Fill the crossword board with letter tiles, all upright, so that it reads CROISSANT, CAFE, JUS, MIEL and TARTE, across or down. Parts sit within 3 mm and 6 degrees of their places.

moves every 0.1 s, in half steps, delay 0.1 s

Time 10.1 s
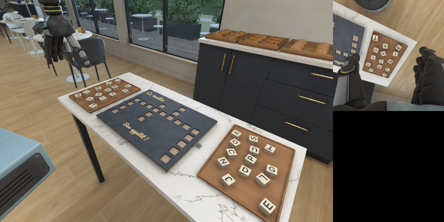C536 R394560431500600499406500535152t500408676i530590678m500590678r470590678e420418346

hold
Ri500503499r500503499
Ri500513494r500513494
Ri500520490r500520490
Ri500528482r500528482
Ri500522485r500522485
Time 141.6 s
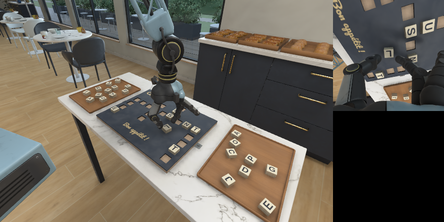C536 R502601376500600500586500552038t500468676i530625657m500529678r470624657e447432356

R499518506500486500500
R501520504500492500500
R500522502
R500520500t500503500m500497500
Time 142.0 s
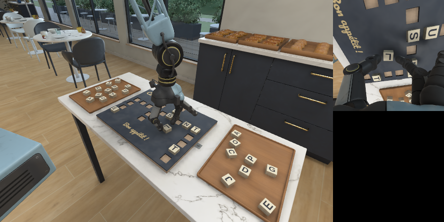C536 R502605378500600500581500559038t500468676i530625657m500529678r470624657e450434357

R500514500t500506500m500494500
R500506500
R500502500t500506500m500494500
Rt500506500m500494500
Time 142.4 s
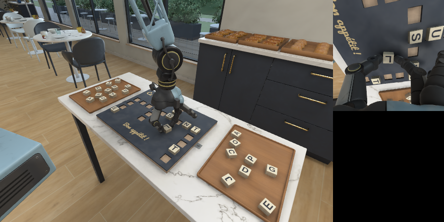C536 R502607378500600500581500559028t500473676i530625657m500524679r470624657e452435358

Rt500503499i500498501m500496499r500499501
Ri500495504m500496498r500496503
Ri500493506r500496504
R500496500i500496504r500496504
R500488500500498500500i500495504r500495504
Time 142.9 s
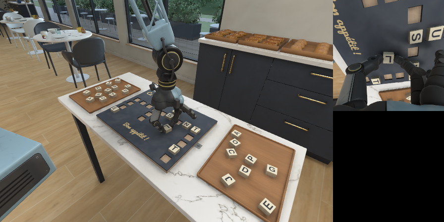C536 R502607378500600500581500559027t500474676i530620661m500524678r470621660e452435358

R498480500500494500500i500496503r500498502
R494474503500490500500
R486472511500476500500
R476472516500460500500
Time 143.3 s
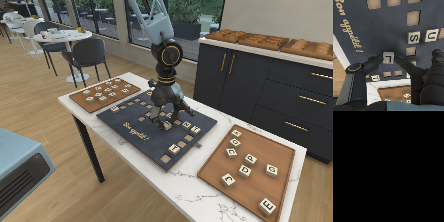C536 R501603378500600500577500564027t500474676i530616664m500524678r470617664e450433356

R466476524498440500500
R456484530498426500500
R453492534498416500500
R451498535500412502500
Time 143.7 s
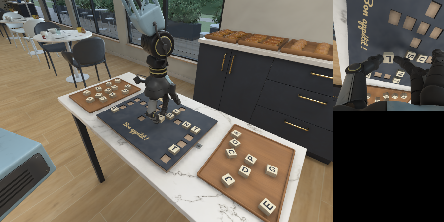C536 R493599384501600500539500592027t500474676i530615664m500524678r470618663e446429352

R449504535500412502500
R449506535500412500500
R449510535500412500500
R453514534500416500500
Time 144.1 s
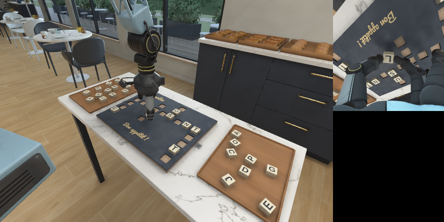C536 R482599391501600500474500596027t500474676i530615664m500524678r470618663e447428351

R462516529500428502500e506510511
R468516524500444502500e506510513
R476512516500462500500e508508509
R487508508500478500500e507504503
